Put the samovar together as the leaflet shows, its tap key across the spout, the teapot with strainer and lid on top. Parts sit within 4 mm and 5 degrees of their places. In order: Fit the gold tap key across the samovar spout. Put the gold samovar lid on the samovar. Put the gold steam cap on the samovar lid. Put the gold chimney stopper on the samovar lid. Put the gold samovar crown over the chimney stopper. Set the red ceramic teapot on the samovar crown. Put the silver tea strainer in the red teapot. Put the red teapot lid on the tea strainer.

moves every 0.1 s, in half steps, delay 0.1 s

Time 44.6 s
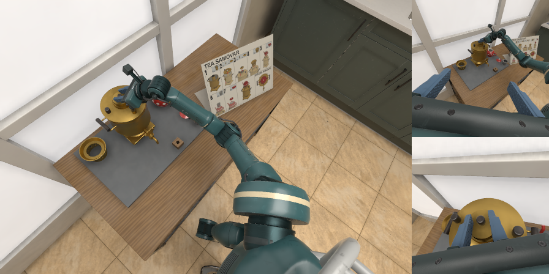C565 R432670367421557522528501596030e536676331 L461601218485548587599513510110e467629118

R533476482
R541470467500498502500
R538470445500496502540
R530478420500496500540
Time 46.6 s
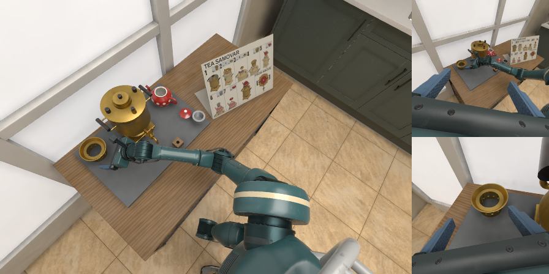C565 R414713324419557514517500599102e533695311 L461601218485548587599513510110e467629118

R467570534502504502500
R478548526500504502500
R487526517
R495512508
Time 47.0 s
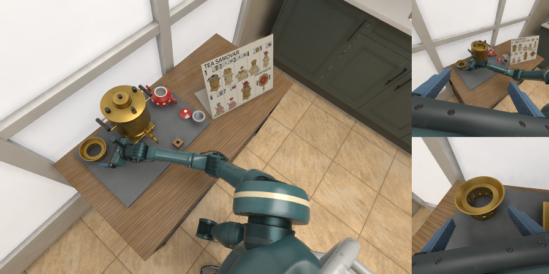C565 R408727330419556516520500598102e527695308 L461601218485548587599513510110e467629118

hold
R500500502
hold
R494502502
R486508503
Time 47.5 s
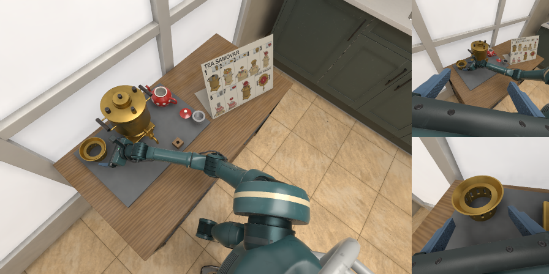C565 R408728331419556517520500598102e526695307 L461601218485548587599513510110e467629118

R475514506502500500500
R463522509
R459524509
R461524507
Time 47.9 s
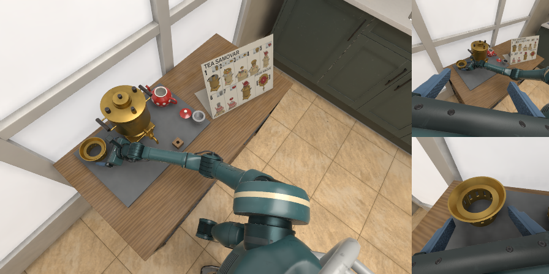C565 R402731332419556517520499598102e520693306 L461601218485548587599513510110e467629118

R469520508
R478514504
R488508503500500500468
R494504502
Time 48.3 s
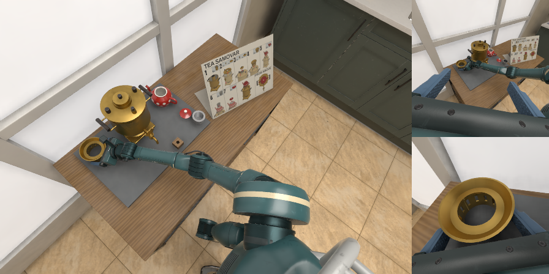C565 R395735333419556517520500598102e510687304 L461601218485548587599513510110e467629118

R498502500
hold
hold
hold
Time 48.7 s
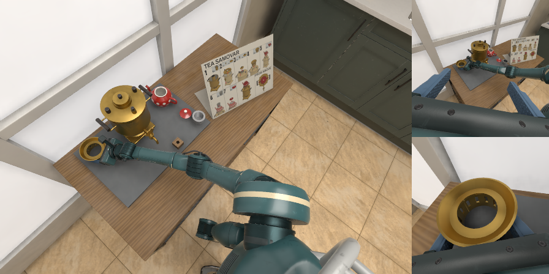C565 R394736334419555517520500598080e509687304 L461601218485548587599513510110e467629118

hold
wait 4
R504486494
R509468489500498500500
R518446475500492500500
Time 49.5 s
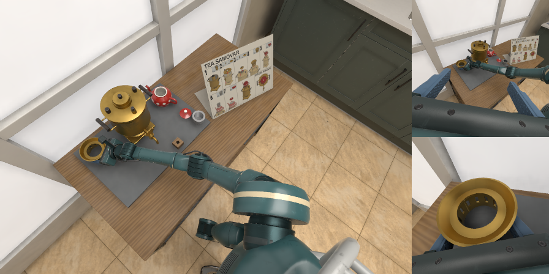C565 R395734332419556517520500598080e510688304 L461602218485548587599513510110e467629118

R531432460500488500500
R538424453500486502500
R540418455500488502500
R539412463500492500500
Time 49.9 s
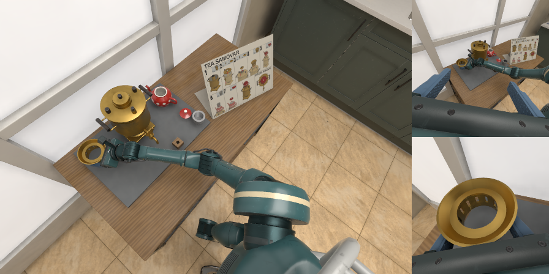C565 R402719324417555510512499599080e521692308 L461601218485548587599513510110e467629118

R538410473500494500500
R539408483500498500500
R539406493500502500500
R538404503500506500500
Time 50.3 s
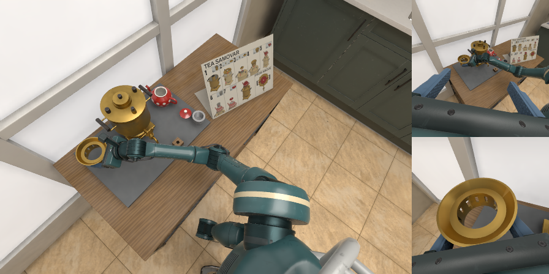C565 R412697319417556509509499600080e529691315 L461601218485548587599513510110e467629118

R539406513500510500500e503488516
R540408525500514502500
R541412535500518502500
R542418549500520500500
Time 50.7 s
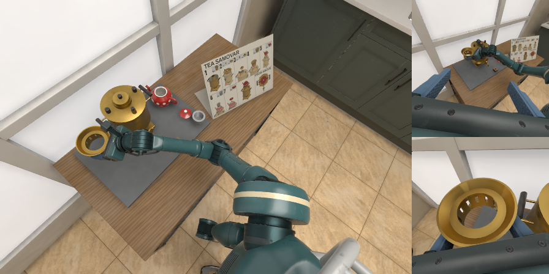C565 R420679322418555515518499598080e529688318 L461601218485548587599513510110e467629118

R542424557500522500500
R543434567500522500500
R544446578500522500500
R544462586500522500500
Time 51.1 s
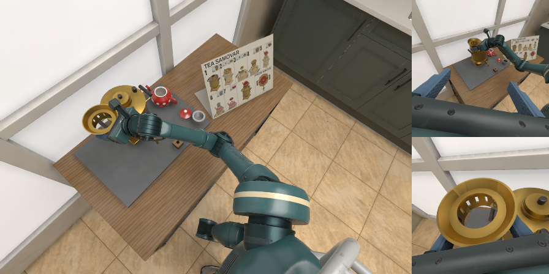C565 R430664336422555528533499594080e530683324 L461601218485548587599513510110e467629118

R543474590500522500500
R542492587500518500500e529494514
R538504583500514500500
R525510564
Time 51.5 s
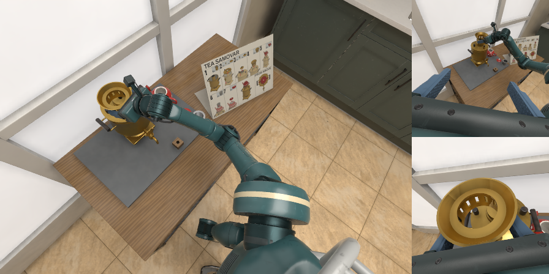C565 R439660355426555539547500588080e535679329 L461601218485548587599513510110e467629118

R511510543502504500500
R502508520
hold
hold
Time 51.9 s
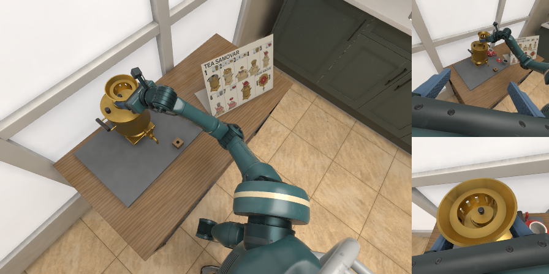C565 R442662363428555542549499587080e539679330 L461601218485548587599513510110e467629118

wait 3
R500498500
hold
R500498500
hold
hold
R485500507
R471500516
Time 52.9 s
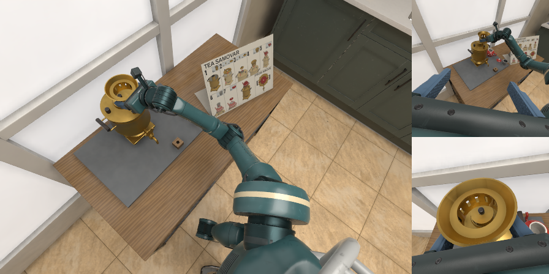C565 R441661363428555542549499587080e538678330 L461601218485548587599513510110e467629118

R464506521498500502500
R464512519
R477520512
R492524503
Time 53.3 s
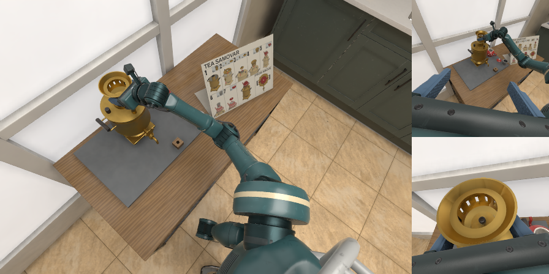C565 R434663367427555541549500587080e534677330 L461601218485548587599513510110e467629118

R500522500
R502516500
R502514500
R500516500
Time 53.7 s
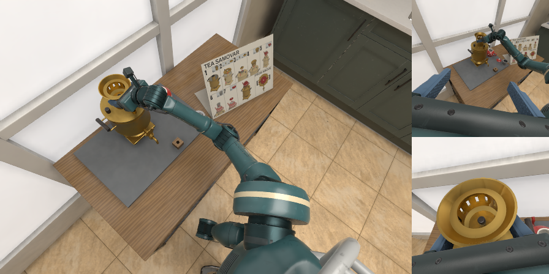C565 R433667367427555541549500587080e535679329 L461601218485548587599513510110e467629118

R500522500
R500528500
R500528500
R500522500
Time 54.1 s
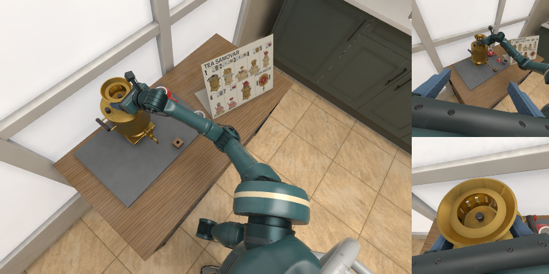C565 R433672367427555541549500587080e536681328 L461601218485548587599513510110e467629118

R500512500
hold
hold
R500500500500500500510
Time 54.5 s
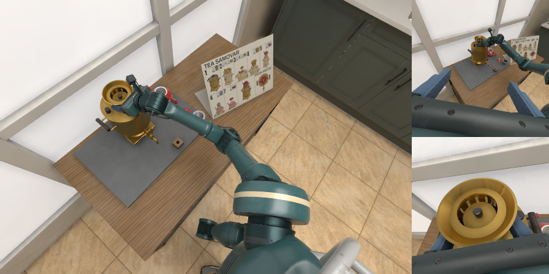C565 R433676367427555541549500587080e537682327 L461601218485548587599513510110e467629118

R500500500500500500507
hold
hold
R502498500
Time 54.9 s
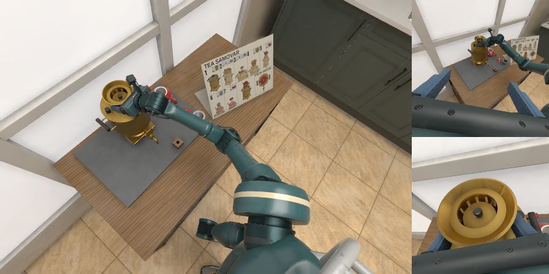C565 R433676367427555541549500587087e537682327 L461601218485548587599513510110e467629118

R510490495
R523482488e512504499
R536474481
R544470475
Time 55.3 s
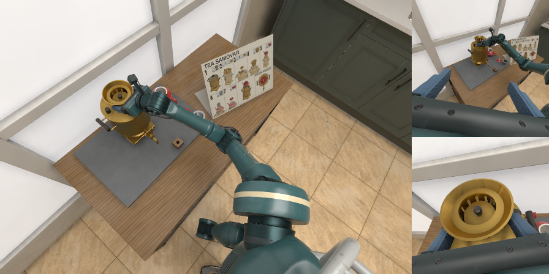C565 R436673366427555541549500587087e539682327 L461601218485548587599513510110e467629118

R552468472
R557470468
R563480465
R565490463
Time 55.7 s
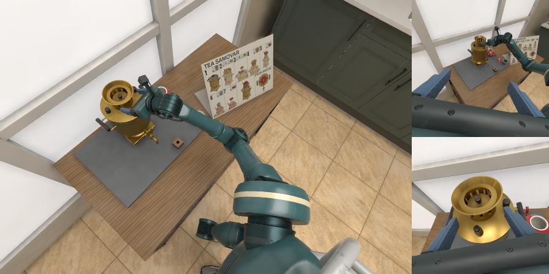C565 R447667360427555541549500587087e546683328 L461601218485548587599513510110e467629118

R552496470
R536500481
R517502491
hold
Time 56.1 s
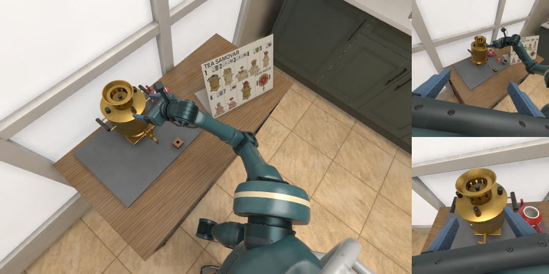C565 R458665353427554541549500587087e555685326 L461601218485548587599513510110e467629118

R500500500
hold
hold
R500490500e496494498 L500490500e500490500
R500474500e496478498 L500474500e500474500
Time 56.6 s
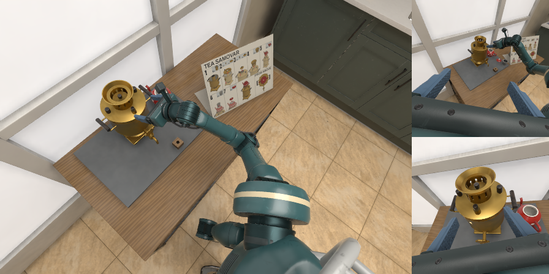C565 R459665353427555541549500587087e555686326 L461601218485548587599513510110e467629118

R500460500e496462500 L500460500e500460502
R500450500e496454504 L500450500e498454504
R500450500e496454504 L500450500e498454504
R500456500e498456502 L500456500e500456500
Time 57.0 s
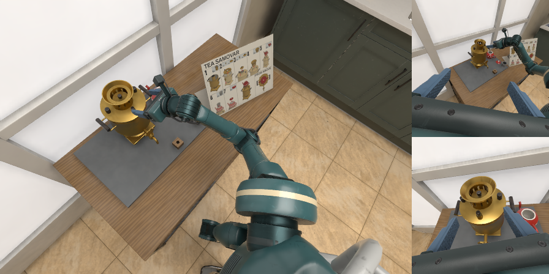C565 R459655353427555541549500587087e554678326 L461592218485548587599513510110e466622119

R500462500e500460500 L500462500e500460498
R500468500e502464496 L500468500e500466498
R500480500e507474492 L500480500e502476496
hold
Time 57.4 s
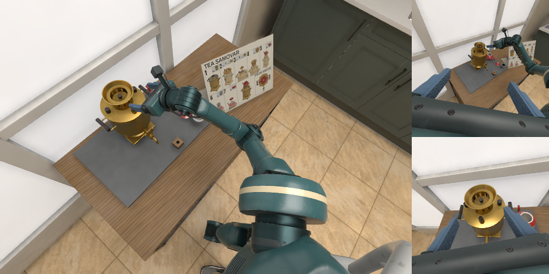C565 R459647353427555541549500587087e554669326 L461583218485548587599513510110e466613119

hold
hold
hold
hold
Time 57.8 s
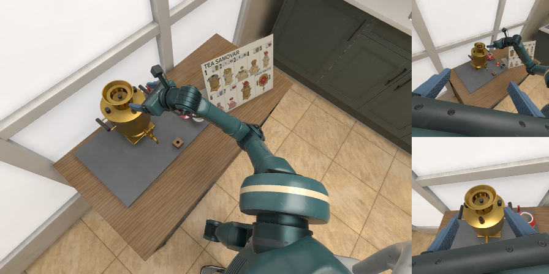C565 R459647353427555541549500587087e555668325 L461583218485548587599513510110e467611118

B498498503
B494493511
B488485521
R502500502 B483477532
B479471539
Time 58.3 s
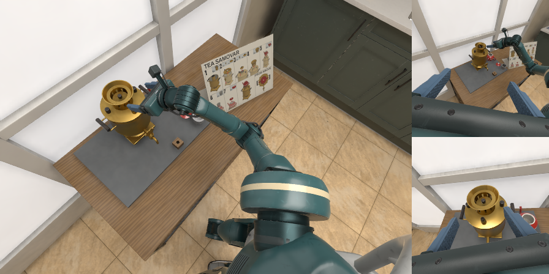C565 R456647352425555538545500589087e553668330 L464583217481548586598513514110e478611118

B477468543
B477468544
B479471541
B482475535
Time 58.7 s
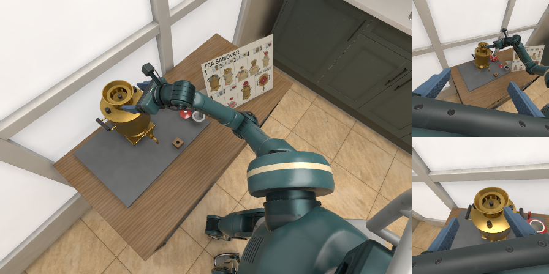C565 R451647351422555529535500594087e550668339 L475583217471548583596513526110e497611120

B487482526
B492489515
hold
hold
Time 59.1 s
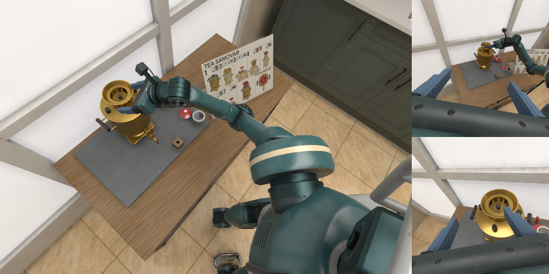C565 R448647349419555522527500596087e547668345 L482583218464548580593513534110e512611123

hold
hold
hold
hold
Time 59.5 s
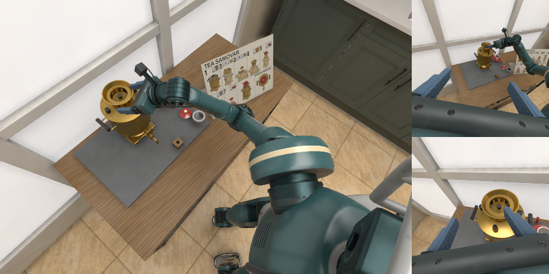C565 R447647349419555522527500596087e547668345 L482583218465548580593513534110e511611123

hold
R507514511500500500460
R516530523500500500460
R529550538500500498460
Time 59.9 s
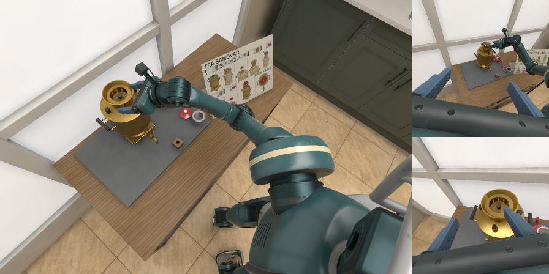C565 R448648350419555522527500596087e548669345 L482583218465548580593513533110e512611123

R540566549498502496500
R550574556498502494500
R552576558498502494460
R552578558498502494464
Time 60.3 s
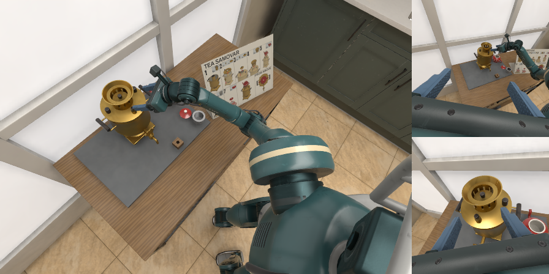C565 R456662360421557522527500596072e562673341 L482583218465548580593513533110e512611123

R548578560498504494500
R541578563498506494500
R535580565498508496500
R529582564500508496500
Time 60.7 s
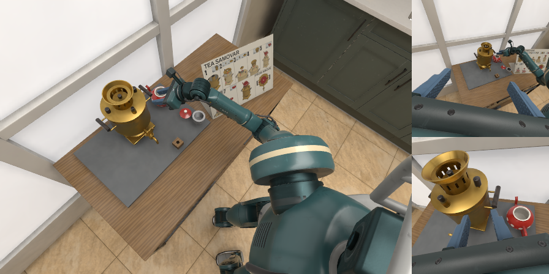C565 R467679373424561523529500596036e574675336 L482583218465548580593513533110e512611123

R527584564500508496500
R525584564500510498500
R525584564500510498500
R526580560498510498500
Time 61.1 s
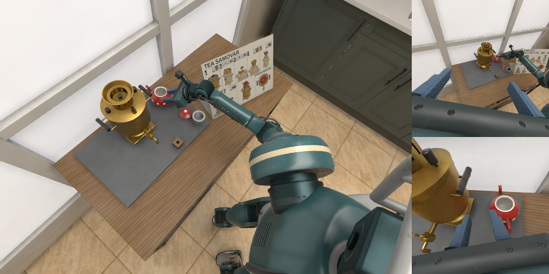C565 R473697387427563528535500594036e577676333 L482583218465548580593513533110e512611123

R526574556498510498500
R521560544500508498500
R514542527500504498500
R507522513500502498500e492504497
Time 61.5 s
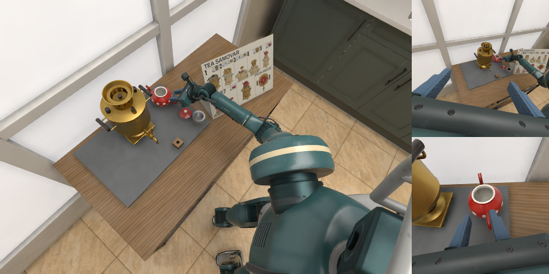C565 R478714399430564532542501591036e575676334 L482583218465548580593513533110e512611123

R504506504500502498500
hold
hold
R498510500
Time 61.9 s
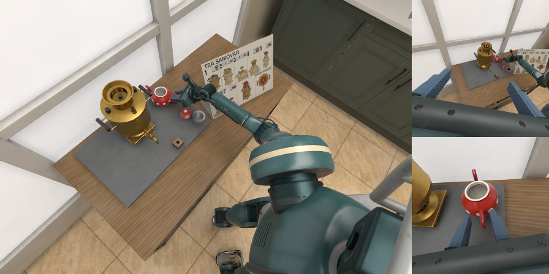C565 R479716401431564532543500590036e574677334 L482583218465548580593513534110e512611123

R494522502
R492536503
R492544503
R494546502
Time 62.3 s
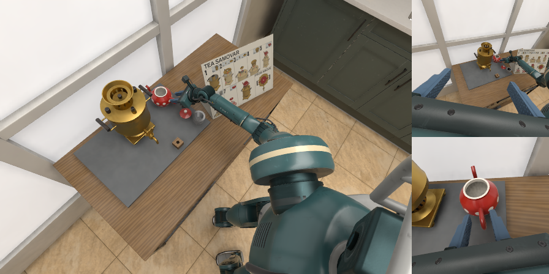C565 R478721402431565532543500590036e572677334 L482583218465548580593513534110e512611123

R494540504
R494530502
R498520502
R500510500498500498500
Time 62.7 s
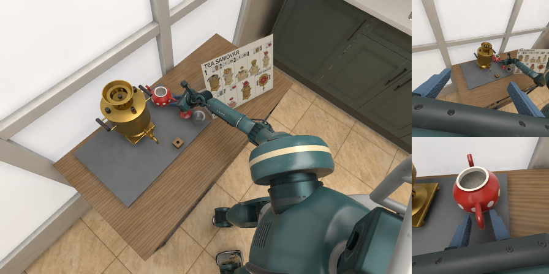C565 R477730402431564532543500590036e569678333 L482583218465548580593513533110e512611123

hold
R500500500500500500500
R500500500500500500464
R500500500500500500500
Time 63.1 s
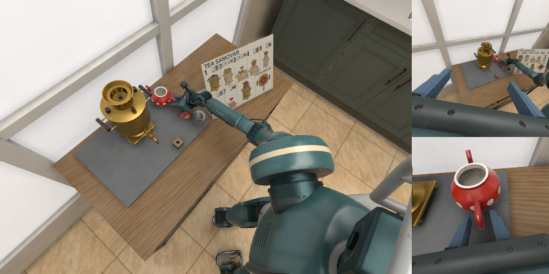C565 R477731402431565532543501590036e568678334 L482583218465548580593513533110e512611123

R500500500
hold
R500502500
hold
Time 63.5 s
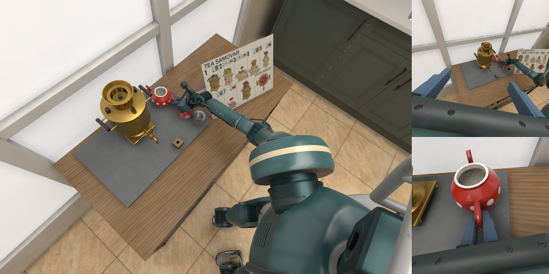C565 R477731402431565532543500590010e568678334 L482583218465548580593513533110e512611123

hold
hold
R498482500500498500500
R496460502500496500500
R487426511502492502500
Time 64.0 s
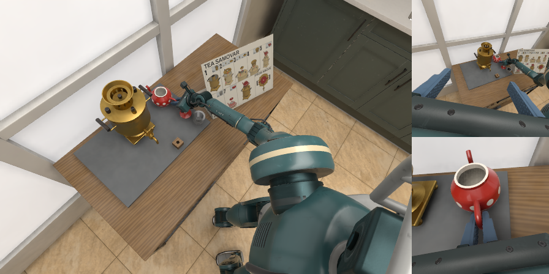C565 R477730402431566531542501591010e569678334 L482583218465548580593513533110e512611123

R481406515502488502500e502476530
R475396518500486502500
R470396522500484502500
R466396522502482502500
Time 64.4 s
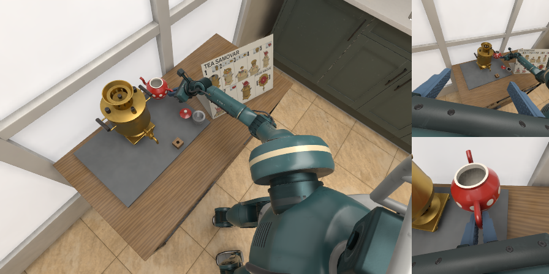C565 R473712405429566526534501594010e569672341 L482583218465548580593513533110e512611123

R466398520502482502500
R467396518500480502500
R467396516500476502500e461450541
R467394510502472502500e457448537
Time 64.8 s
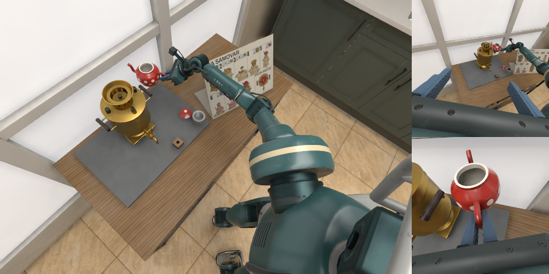C565 R466689409426566515520501598010e564661352 L482583218465548580593513533110e512611123

R470396502502470502500
R474402494500468502500
R479414486500464502500
R484426479500464502500
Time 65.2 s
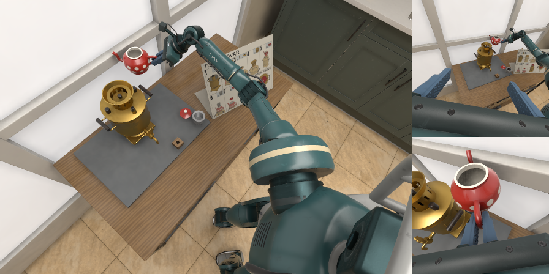C565 R459664409424565494493501600010e552644362 L482583218465548580593513534110e512611123

R488438473500464502500
R490452467500464502500
R493462463500464502500
R493472461500464502500
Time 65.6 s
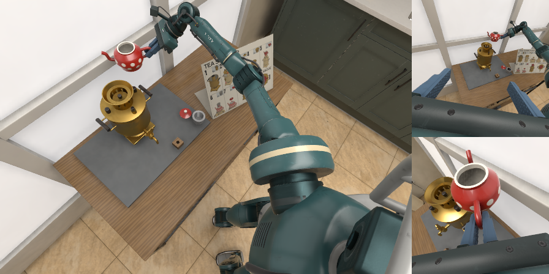C565 R457653403428565476468500595010e547635364 L482583218465548580593513534110e512611123

R491480461500464502500
R487488459500464502500
R481494458500466502500
R472504452498468502500
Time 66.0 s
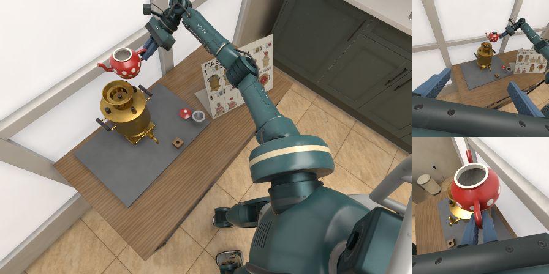C565 R455649395437565457443500582010e539628364 L482583218465548580593513534110e512611123

R462508443498468502500
R462508447500474502500
R467506459500484502500
R482504479498492502500
